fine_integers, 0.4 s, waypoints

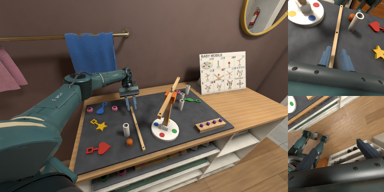R 399 -287 1200, 7 4 -100, 50 -86 0, 110. L 487 323 906, -50 -48 -72, -70 72 0, 28. Base. Head 28 36. Camera 106 41 1326, 72 38 -58, 47 -88 0
39899,-28688,119980,-30074,-8089,-1188,11000,48712,32313,90581,9089,-22255,3627,2779,0,0,0,4916,6221

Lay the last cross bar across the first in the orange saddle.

39913,-28683,119968,-30071,-8087,-1179,11000,46240,29311,86558,9278,-22315,3642,2779,-11,-21,3,4889,6218
